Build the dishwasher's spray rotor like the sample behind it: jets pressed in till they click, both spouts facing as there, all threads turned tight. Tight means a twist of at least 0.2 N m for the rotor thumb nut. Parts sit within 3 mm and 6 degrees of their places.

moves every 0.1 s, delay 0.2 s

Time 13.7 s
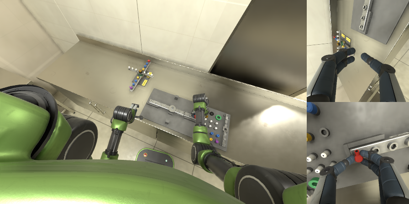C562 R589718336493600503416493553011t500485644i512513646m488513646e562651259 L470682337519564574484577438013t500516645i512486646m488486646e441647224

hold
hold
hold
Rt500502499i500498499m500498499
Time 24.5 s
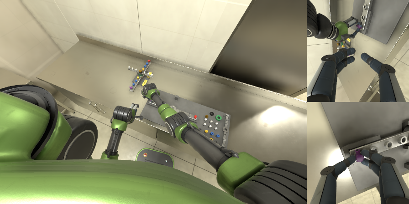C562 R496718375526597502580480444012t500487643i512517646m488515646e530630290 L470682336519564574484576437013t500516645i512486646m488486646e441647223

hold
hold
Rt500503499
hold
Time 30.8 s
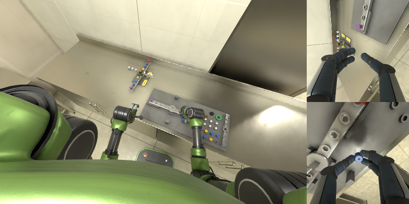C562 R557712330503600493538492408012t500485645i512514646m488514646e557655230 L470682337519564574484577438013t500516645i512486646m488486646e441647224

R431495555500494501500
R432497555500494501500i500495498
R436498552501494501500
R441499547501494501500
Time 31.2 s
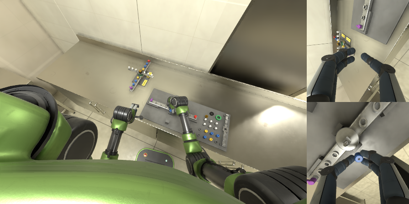C562 R534710349504600493545492411012t500485644i512514646m488514646e555654249 L470682337519564574484577438013t500516645i512486646m488486646e441647224

R449499540501495501500
R457499534501496501500i500493498m500493498
R468500526501497500500
R477501519
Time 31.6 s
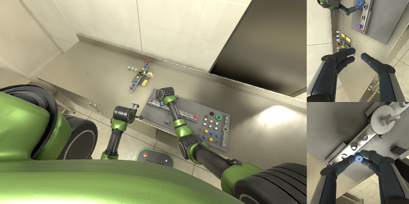C562 R515710364504600493550492414012t500485644i512514646m488514646e547648268 L470682336519564574484576438013t500516645i512486646m488486646e441647223

R487502510
R494501504
hold
hold
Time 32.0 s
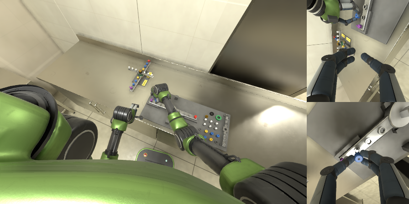C562 R507711371504600494552492415012t500485644i512514646m488514646e542642278 L470682336519564574484577438013t500516645i512486646m488486646e441647223

Rt500507498i500495498m500494498
hold
hold
Rt500506498m500495498
hold
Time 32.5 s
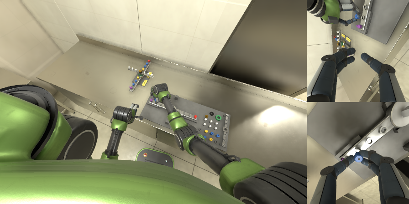C562 R507711371504600494552493415012t500485645i512514646m488514646e542642278 L470682336519564574484577438013t500516645i512486646m488486646e441647224

Ri500496498
hold
hold
Ri500495499
Rt500507498
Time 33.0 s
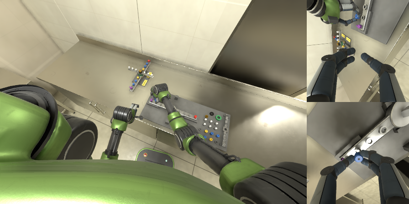C562 R507711371504600494552493415012t500485645i512514646m488514646e542642278 L470682337519564574484577438013t500516645i512486646m488486646e441647224

R501503499499499500500i500494498m500494498
R501507498
R501510498499500501500t500506498i500495498
R501511498t500508497i500494498m500493498
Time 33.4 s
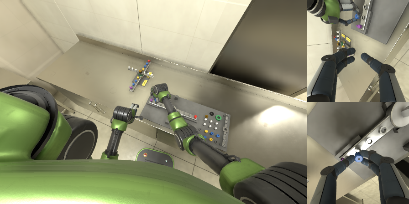C562 R507711371504600494552493415012t500485645i512514646m488514646e542642278 L470682337519564574484577438013t500516645i512486646m488486646e441647224

R501510499t500515493i500488495m500488495
R501509499500500500500t500523488i500482492m500482492
R501510499
R501511499i500482492m500481492
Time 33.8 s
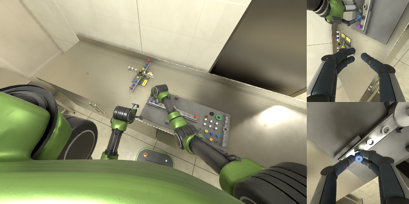C562 R507715371503600493552492415011t500485645i512514646m488514646e542641279 L470682336519564574484577438013t500516645i512486646m488486646e441647224

R500512499i500481492
R501512499t500521490
R501513498
R501514498
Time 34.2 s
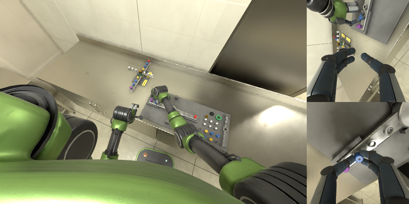C562 R507718371503600493552492415009t500487643i512513646m488513646e542641280 L470682337519564574484577438013t500516645i512486646m488486646e441647224

hold
hold
R501506498
R502500497t500516492i500485494m500485494
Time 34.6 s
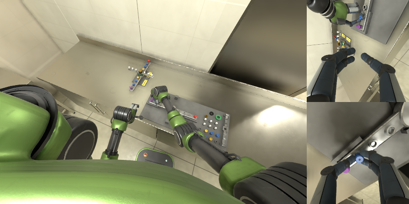C561 R507719373503600493552493415009t500487643i512513646m488513646e541640283 L470682337519564574484577438013t500516645i512486646m488486646e441647225

R502497497t500506497i500494498m500494498
R501496498t500499500i500501500m500501500
Rt500499500i500502500m500502500
Rt500498500i500503500m500503500
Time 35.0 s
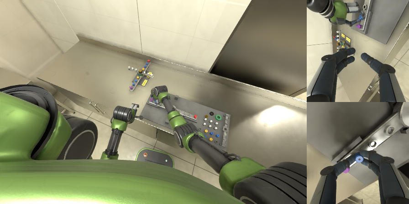C562 R507718371504600493552492415010t500486643i512513646m488513646e541641281 L470682337519564574484577438013t500516645i512486646m488486646e441647224

R501497498
hold
hold
hold
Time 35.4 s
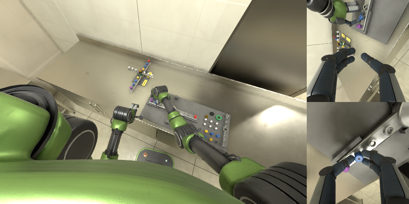C562 R507717371504600493552492415016t500483644i512517646m488517646e542641280 L470682336519564574484577438013t500516645i512486646m488486646e441647223

Rt500501499
hold
hold
hold
hold
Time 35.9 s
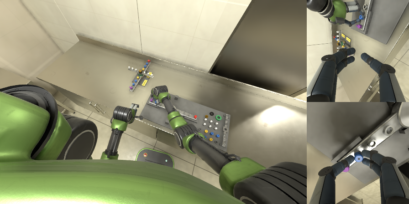C562 R507717371503600493552492415017t500483643i512517646m488517646e542641280 L470682336519564574484577438013t500516645i512486646m488486646e441647223

R501499498t500501500
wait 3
R505490495
R510481491500501500500
R524479481500502500500
R538484470500503500500t500502500
R552489458500504500500t500499501i500502500m500502500
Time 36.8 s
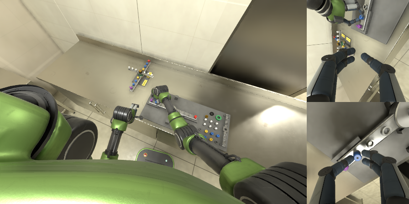C562 R508715370503600493552492415017t500483643i512517646m488517646e543642278 L470682336519564574484576438013t500516645i512486646m488486646e441647223

R561491451500505500500t500497501
R566491447500505500500t500496502i500502501m500502501
R569492446500506500500
R569496445500506499500t500498501i500501500m500501500
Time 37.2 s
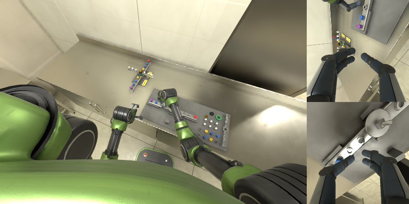C562 R523710359503600493549493413018t500483644i512518646m488518646e550650263 L470682336519564574484577438013t500516645i512486646m488486646e441647223

R569501445499506499500t500499500
R569506444499505499500t500499500
R570509445499505499500
R570511445500506499500
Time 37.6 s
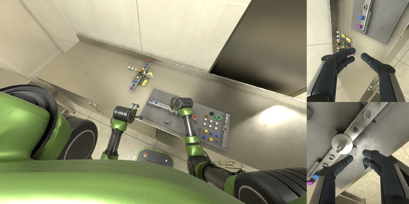C562 R545709341502600494543493410022t500480645i512519646m488519646e557655243 L470682337519564574484577438013t500516645i512486646m488486646e441647224

R569511445500506499500
R569511445500506499500
R568511446500506499500
R564511449500505499500
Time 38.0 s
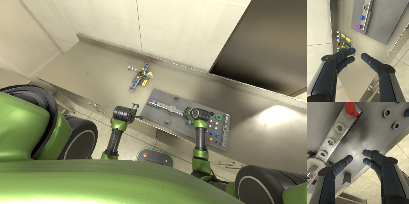C562 R568712323502600493537493407023t500479645i512520646m488520646e556655226 L470682337519564574484577438013t500516645i512486646m488486646e441647224

R558510454500505499500
R550509460500504499500
R542508467499503499500
R530509476499502499500
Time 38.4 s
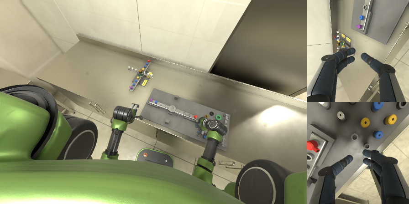C562 R590715307501600494531494405023t500479645i512520646m488520646e549654220 L470682337519564574484577438013t500516645i512486646m488486646e441647224

R520510484
R511508492
R505505496
hold
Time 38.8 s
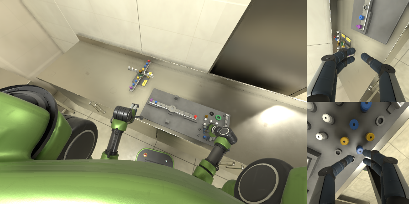C562 R601718297502600494528493404023t500479645i512520646m488520646e546654222 L470682337519564574484577438013t500516645i512486646m488486646e441647224

hold
hold
hold
hold
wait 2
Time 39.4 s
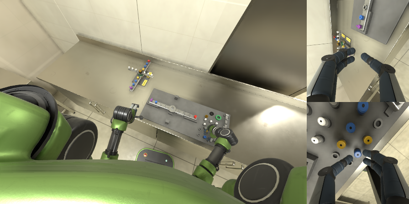C562 R603719296502600493528493404023t500479645i512520646m488520646e546654222 L470682337519564574484577438013t500516645i512486646m488486646e441647224

R499500501
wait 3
R499505500500501500500
R499510500
R499513499
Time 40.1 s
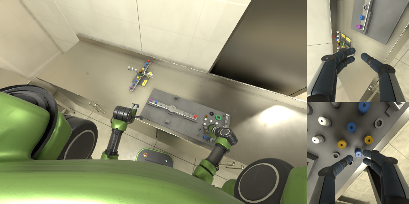C562 R602720297502600493528493404023t500479645i512520646m488520646e546654222 L470682337519564574484577438013t500516645i512486646m488486646e441647224

R500513499t500504500i500497500m500496500
R500510499i500496500
R500508500t500504500m500496500
R500504500501500500500t500501500i500500501m500499500
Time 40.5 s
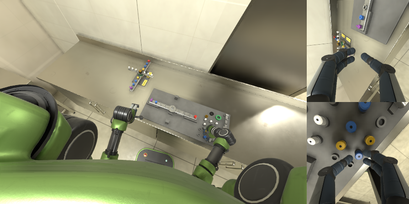C562 R602723297502600493527493404022t500480645i512519646m488519646e546654223 L470682337519564574484577438013t500516645i512486646m488486646e441647224

Rt500504498i500497499m500497499
Rt500509497i500494498m500493498
R500499499t500507498i500495498m500495498
R500492499t500506498i500495498m500494498
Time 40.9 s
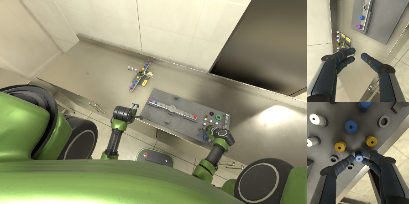C562 R602725297502600494527493404015t500484645i512517647m488516646e547654223 L470682337519564574484577438013t500516645i512486646m488486646e441647224

R499484500t500506498i500494498m500494498
R494479504t500507497m500493498
R487478510500499500500
R474481520500497500500
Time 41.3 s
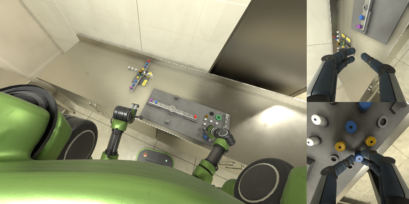C562 R602723297502600494527493404012t500486644i512515646m488515646e546654223 L470682337519564574484577438013t500516645i512486646m488486646e441647224

R462484531500495500500
R449486541500494500500
R441486548500493501500i500494498
R435485552500492501500t500508497i500493498m500492497
